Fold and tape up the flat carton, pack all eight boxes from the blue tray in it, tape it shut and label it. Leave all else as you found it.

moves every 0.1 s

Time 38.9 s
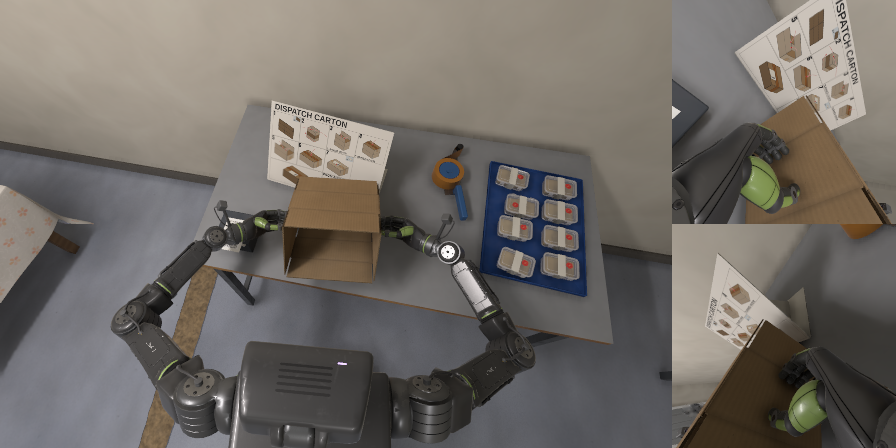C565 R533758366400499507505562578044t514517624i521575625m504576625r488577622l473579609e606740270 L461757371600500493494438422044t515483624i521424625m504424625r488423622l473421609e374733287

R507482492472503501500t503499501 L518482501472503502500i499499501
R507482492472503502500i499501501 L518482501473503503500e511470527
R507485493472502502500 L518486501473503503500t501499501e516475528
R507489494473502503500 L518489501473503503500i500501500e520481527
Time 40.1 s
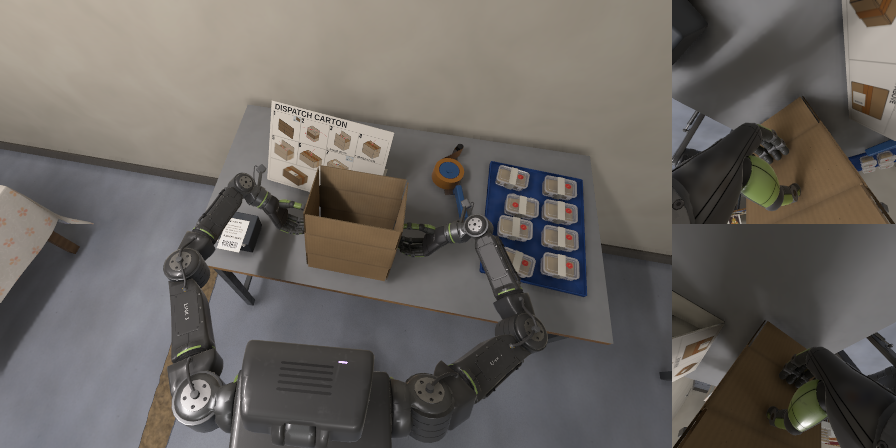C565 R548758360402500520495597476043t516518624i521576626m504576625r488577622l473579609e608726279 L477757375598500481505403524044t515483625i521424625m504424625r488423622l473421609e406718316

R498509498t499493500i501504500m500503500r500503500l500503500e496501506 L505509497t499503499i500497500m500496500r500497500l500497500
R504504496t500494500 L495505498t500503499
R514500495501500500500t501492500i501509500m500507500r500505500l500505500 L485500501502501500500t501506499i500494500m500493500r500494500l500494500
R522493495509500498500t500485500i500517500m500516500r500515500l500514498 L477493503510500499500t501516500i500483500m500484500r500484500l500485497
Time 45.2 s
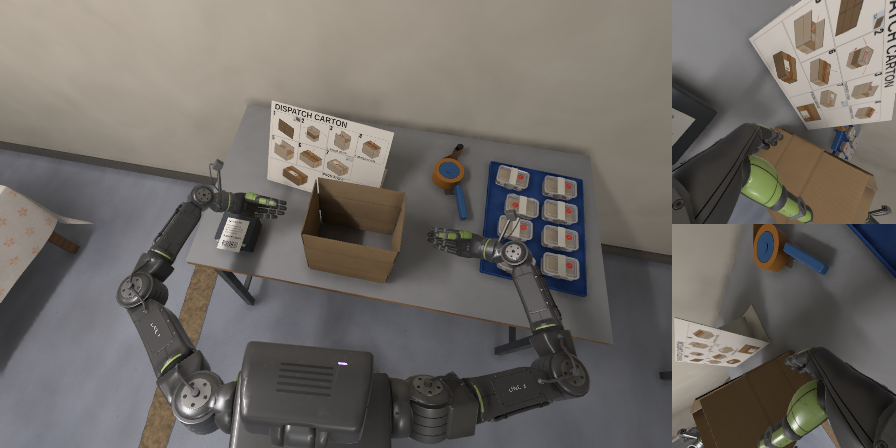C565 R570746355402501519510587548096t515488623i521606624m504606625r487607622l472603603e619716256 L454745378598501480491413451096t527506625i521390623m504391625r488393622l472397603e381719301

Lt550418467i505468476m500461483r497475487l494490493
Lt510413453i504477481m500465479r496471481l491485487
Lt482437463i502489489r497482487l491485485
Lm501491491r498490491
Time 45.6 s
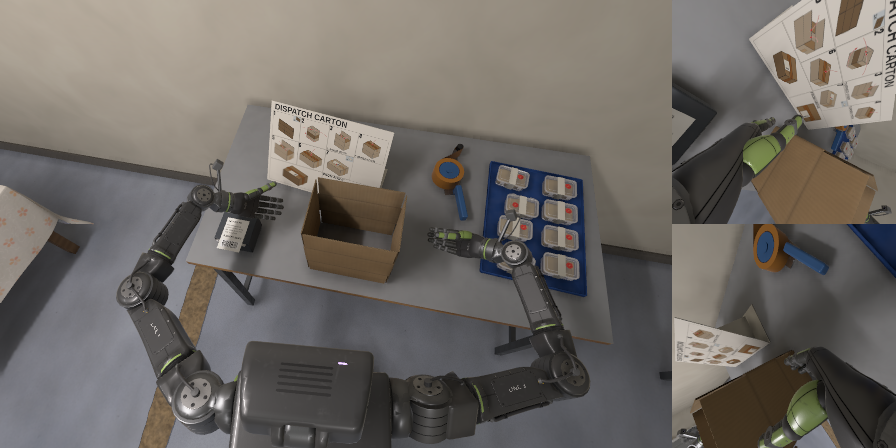C565 R570746355402501519510587548096t515488623i521606624m504606625r487607622l472603603e619716256 L454745378598501480491413451037t569408581i526362604m504350605r484361604l464384593e381719301

Lt491491494r499494493
Lt494497499i501496496r499495495
Li500499498
Li500496495
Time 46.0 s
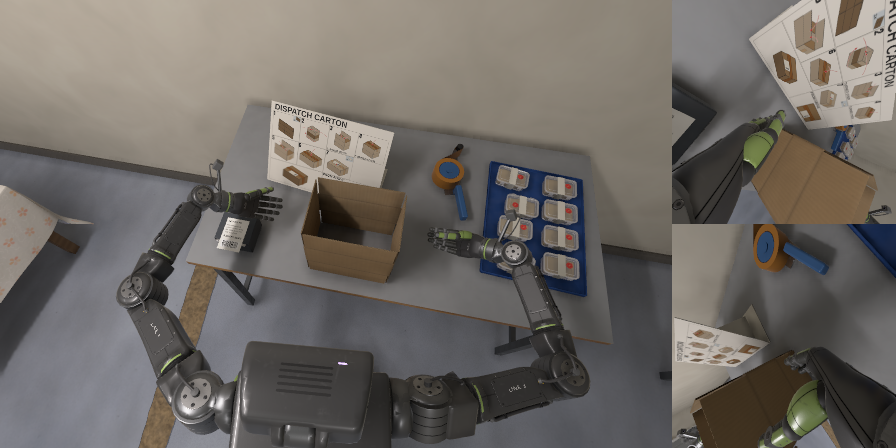C565 R570746355402501519510587548096t515488623i521606624m504606625r487607622l472603603e619716256 L454745378598501480491413451029t556397575i526360601m505347602r482355597l461380589e381719301

Li500497496
Lt500499499
hold
R499498499501500500500
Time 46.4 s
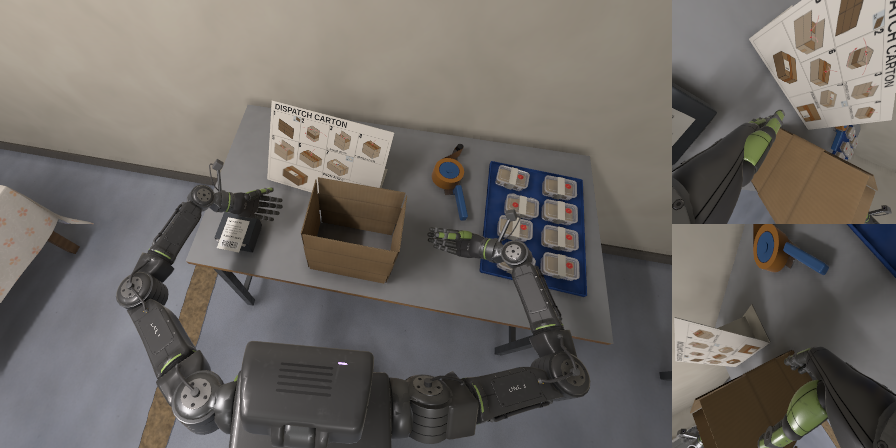C565 R570746355402501519510587548096t515488623i521606624m504606625r487607622l472603603e619716256 L454745378598501480491413451028t555396574i526360601m505347602r482355597l461380589e381719301

R496496497506496490500 L497497498508507501500
R493492495513491476500 L494495497519516502500e508499507
R491488494517488467500 L493493497526521503500
R490488493518488465500 L492492497528523504500
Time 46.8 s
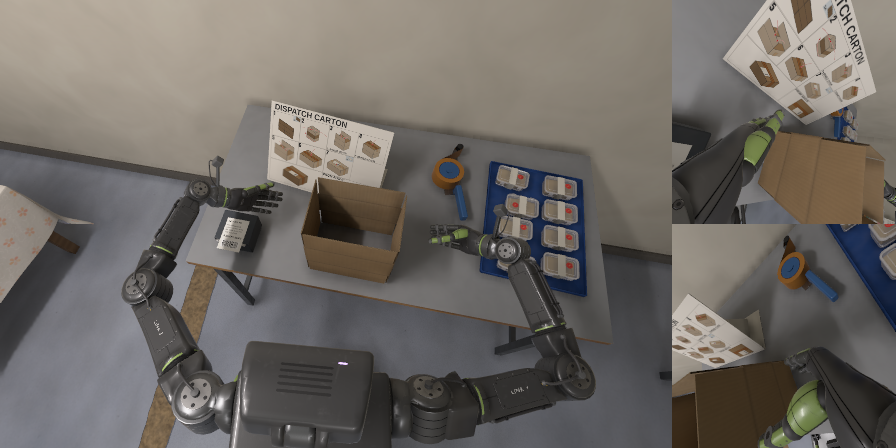C565 R568744353406534509531568567096t515488623i521606624m504607625r487607622l472603603e620713256 L452744377591513460480430431027t555396574i526360601m505347602r482355597l461380589e384718303

R489488493518488465500 L493492497528523504500
R488487493518488465500 L494492496527523504500
R488485494518487465500 L494493495527523504500
R488483496518486467500 L493492495528523503500
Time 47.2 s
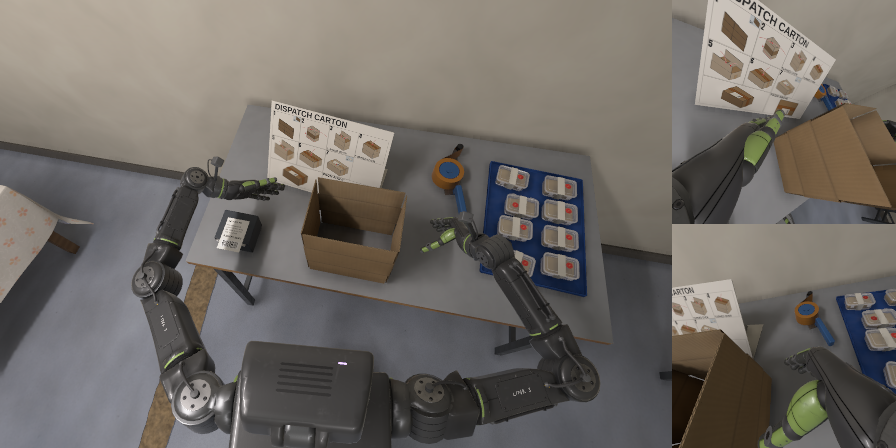C565 R564740351434575509542527587096t515488623i521606624m504607625r487607622l472603603e620710256 L448742375572538442456460420027t555396574i526360601m505347602r482355597l461380589e389717308

R489481499518479473500 L493492495528522503500
R490480501515470481500 L494492494527522504500e505489505
R491478502513465485500e497501512 L494491492527523504500
R491476504513463486500e495501518 L492490491528523504500
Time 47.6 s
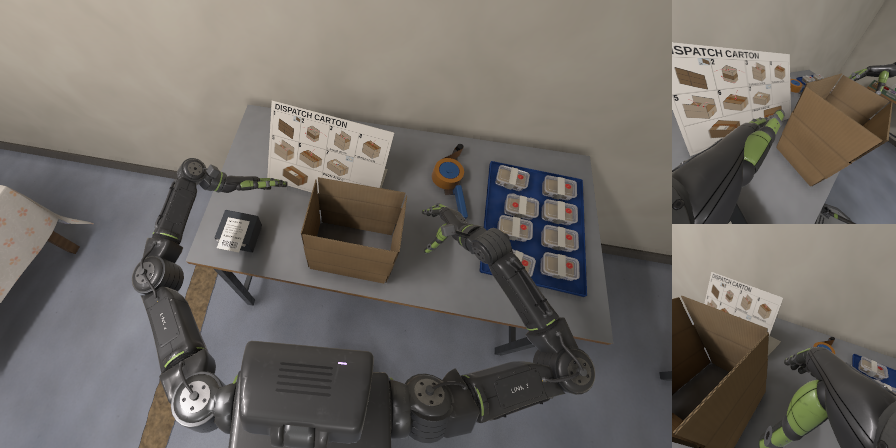C565 R561732351455589503502497600096t515488623i521606624m504607625r487607622l472603603e619710260 L445740373549566443431489428027t555396574i526360601m505347602r482355597l461380589e391713310

R490473505513463486500e493504523 L491490491528522504500
R487471505513463486500e490504529 L492492490527522504500
R484473506514463486500 L494492490527523504500
R480478507514463486500 L497493490527523504500
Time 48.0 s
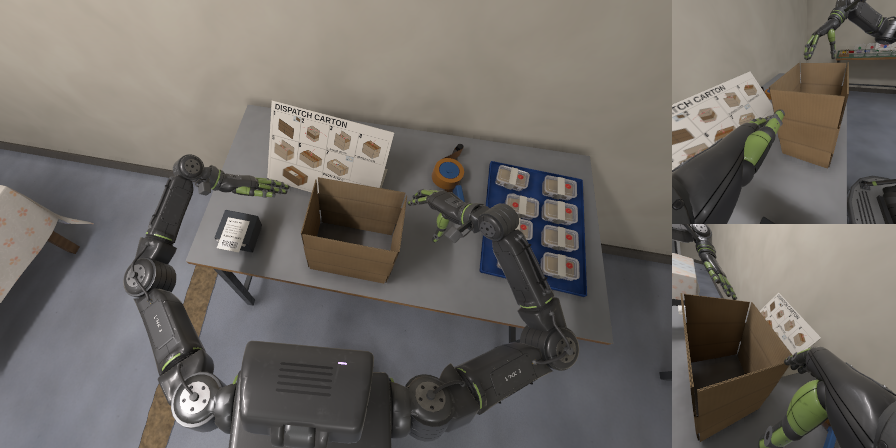C565 R556721354474597502447484583096t515488623i521606624m504607625r487607622l472603603e615711272 L441738370528588463411509456027t555396574i526360601m505347602r482355597l461380589e388711308

R476484508510463486500 L500494490527523504500
R471490508505462486500 L501495490527522504500
R465498509502461486500 L503496491525521503500
R460506510502462487500 L506498492521518502500
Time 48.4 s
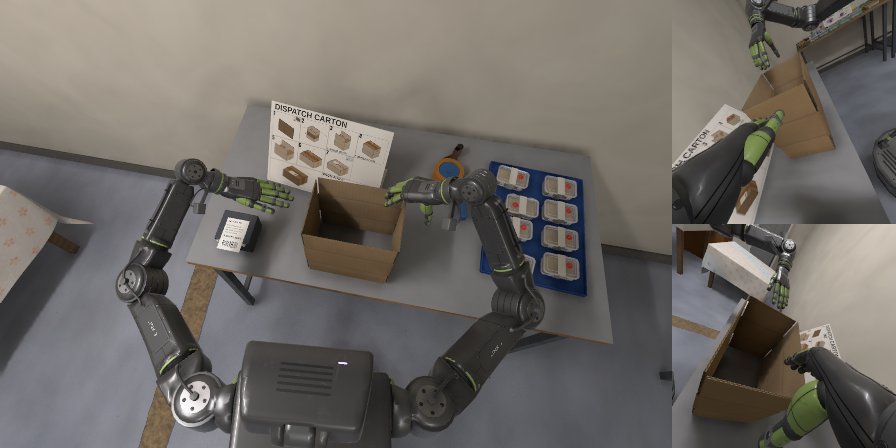C565 R543718359494600500408494539096t515488623i521606624m504607625r487607622l472603603e602711293 L442736367515599493401515492027t555396574i526360601m505347602r482355597l461380589e384711305

R468518508501472490500 L515499493514512501500
R483531503501487495500 L525500492e503498503
R496527500 L523499493e505497505
R502511498 L512498496e504501503
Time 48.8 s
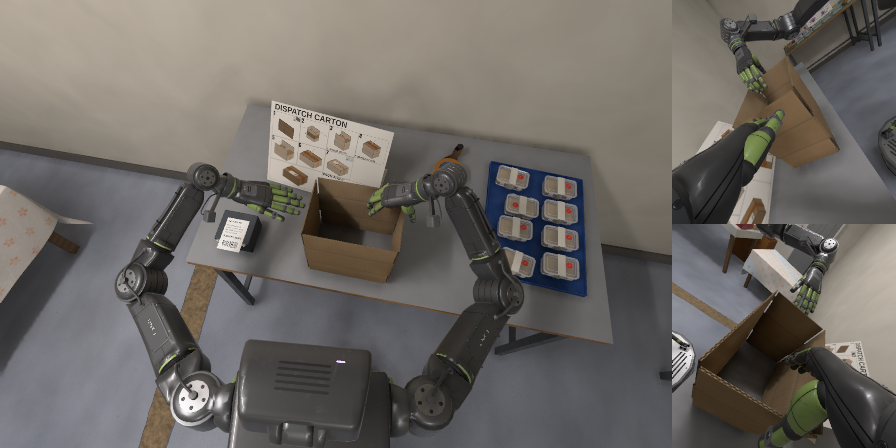C565 R536729361500600500402500521096t515488623i521606624m504607625r487607622l472603603e594713300 L450737366515599500401515500027t555396574i526360601m505347602r482355597l461380589e384711305

L503499498500500500500
R499499499500500500500
hold
hold
